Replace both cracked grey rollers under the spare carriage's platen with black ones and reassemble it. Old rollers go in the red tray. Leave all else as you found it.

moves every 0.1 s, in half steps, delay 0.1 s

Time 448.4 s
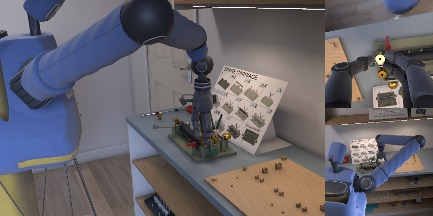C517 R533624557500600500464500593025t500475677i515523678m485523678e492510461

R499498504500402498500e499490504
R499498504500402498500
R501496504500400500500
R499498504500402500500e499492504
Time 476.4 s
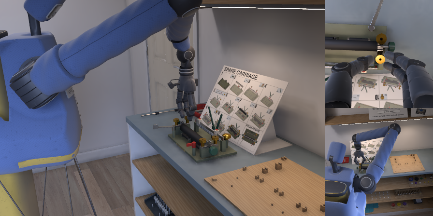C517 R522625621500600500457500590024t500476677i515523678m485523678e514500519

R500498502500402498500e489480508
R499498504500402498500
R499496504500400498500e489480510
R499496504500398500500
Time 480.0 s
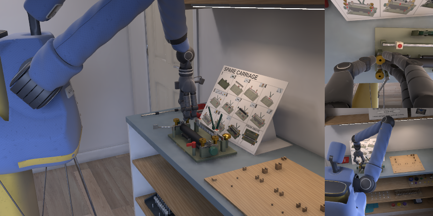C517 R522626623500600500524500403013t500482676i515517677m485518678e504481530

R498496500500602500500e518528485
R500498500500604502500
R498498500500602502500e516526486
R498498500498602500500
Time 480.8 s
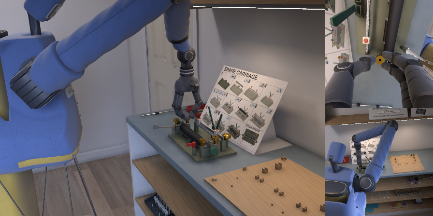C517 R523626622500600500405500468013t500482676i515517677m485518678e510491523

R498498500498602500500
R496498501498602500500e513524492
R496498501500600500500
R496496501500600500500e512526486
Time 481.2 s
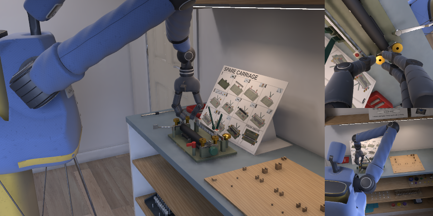C517 R523626621500600500408500540013t500482676i515517677m485518678e513496521

R496498501500600502500
R496498501500598502500e511524490
R496498501500600500500
R496498503500598500500e509520493
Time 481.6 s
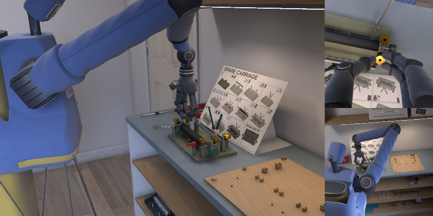C517 R522626621500600500458500591013t500482676i515517677m485518678e515501519

R496498503500600502500
R496496503500600502500
R496498503500600500500t500508497i500496499m500492497e511524492
R496498503500598500500t500503499i500498500m500497499
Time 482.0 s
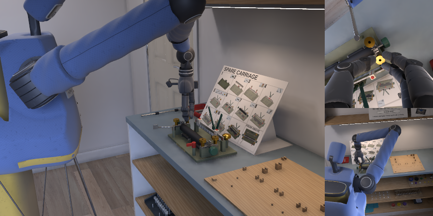C517 R522626621500600500528500596013t500482676i515517677m485517678e517505517

R496496503500598500500t500499500i500501500m500501500e507518495
R498498502500584500500t500498500i500502500m500502500
R498498502500548500500t500497500i500503500m500503500
R498498500500516500500t500497500i500503500m500503500
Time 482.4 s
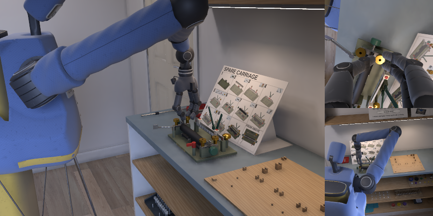C517 R521626621500600500584500554017t500479676i515519677m485519678e519509517

hold
hold
R496496503500460500500
R498494502500420500500m500501500e492484503
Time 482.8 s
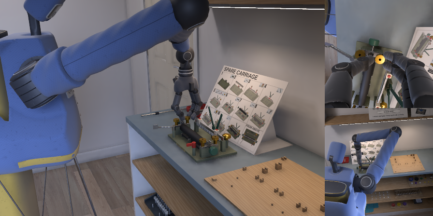C517 R521626621500600500584500554022t500477676i515521677m485522678e518509516

R500494500500402498500t500499500i500501500
R500494500500402498500i500502500e490480503
R500494502500402500500
R500494502500402500500e491480505
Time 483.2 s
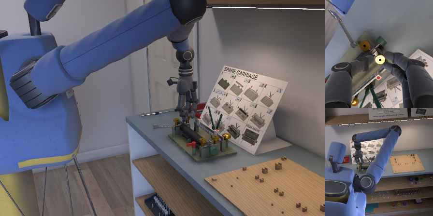C517 R522625621500600500539500592023t500476676i515522677m485523678e517505517

R500496500500400498500i500501501
R498496502500400498500
R498498502500402498500e493484507
R501498504500402500500
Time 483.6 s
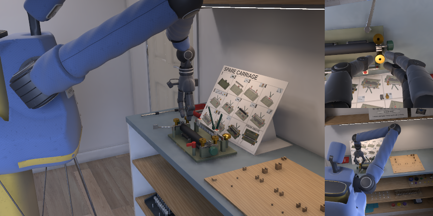C517 R522624621500600500468500595025t500476676i515523678m485523678e515501518

R501496504500402500500e489480510
R500498502500402498500
R499496504500400498500e489478510
R496498503500398498500
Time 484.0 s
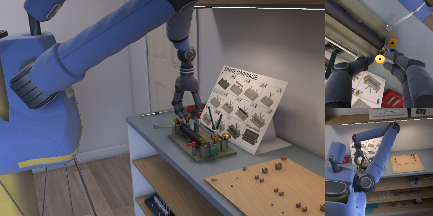C517 R523625621500600500410500544025t500476676i515523678m485523678e512495521

R497496507500398500500e490478512
R497498505500398500500
R499498504500396500500e488478512
R498498502500396498500
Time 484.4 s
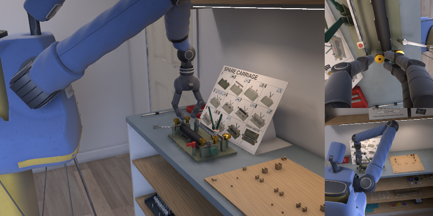C517 R522624622500600500402500481025t500476676i515523678m485523678e510491523

R497496505502396498500e487478510
R494496503500396498500
R494496503500398500500e486478512
R494498503500398500500
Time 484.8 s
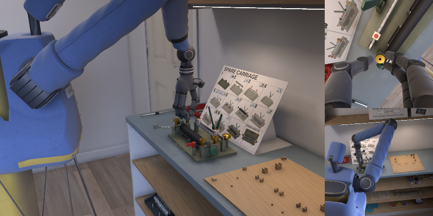C517 R522624622500600500441500419025t500476676i515523678m485523678e507486526

R496498503500398500500e486478512
R496496503502396498500
R494498501500396498500e486478512
R494498501500398500500e484478514
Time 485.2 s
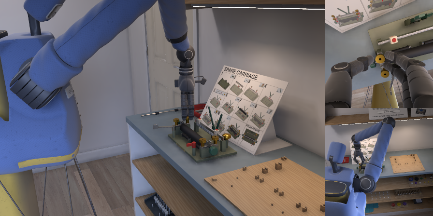C517 R522624623500600500512500401025t500476676i515523678m485523678e504481529

R496498501500396500500
R496498501500398500500e486480512
R496500499500398500500t500501500i500497500m500498500
R496502499500398500500t500505500i500494500m500494500e484480518
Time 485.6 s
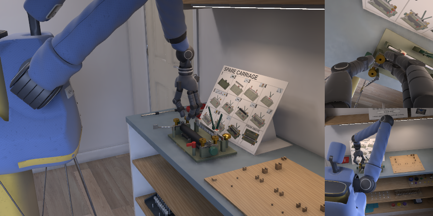C517 R521625622500600500581500442025t500476676i515523678m485523678e499475533

R496502499502396500500
R496500501502412498500t500505500i500495499
R496500501500450498500t500501499i500498499m500498499
R498498502500484500500t500504498i500495498m500496498
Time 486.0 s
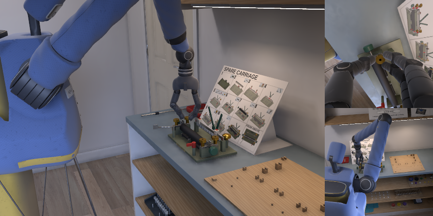C517 R521625622500600500600500504015t500481677i515519679m485518679e496471536

Rt500508497i500492497m500492497
Rt500509497i500491497m500492497
R496498503500516500500t500510496i500491497m500491497
R497498505500554500500e512512496
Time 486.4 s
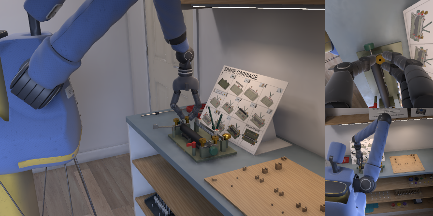C517 R521625622500600500600500506013t500482676i515517678m485517678e496471535

R497498505500588500500
R499498506500602500500t500509497
R499498504500604502500e522530483
R499498504500604502500
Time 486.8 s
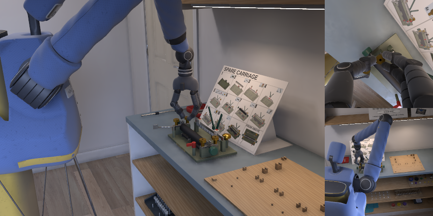C517 R521625622500600500585500448013t500482676i515517678m485517678e500475533

R499498504498604500500
R501498504498602500500
R500498502500604500500e520528485
R500498502500604500500
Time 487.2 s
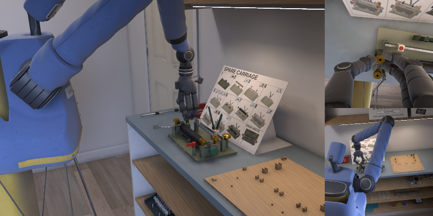C517 R522625622500600500536500407012t500482676i515517678m485517678e503480530

R500498502500604500500
R500498502500602500500e520530485
R500498500500602500500
R498498500498604500500e516526488
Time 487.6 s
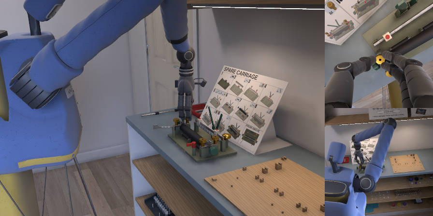C517 R522625622500600501455501411012t500482676i515517678m485517678e507486526

R500498500498604502500
R498498500500602502500e514526488
R498498498500604500500t500508497i500493498m500493498
R498498498500604500500
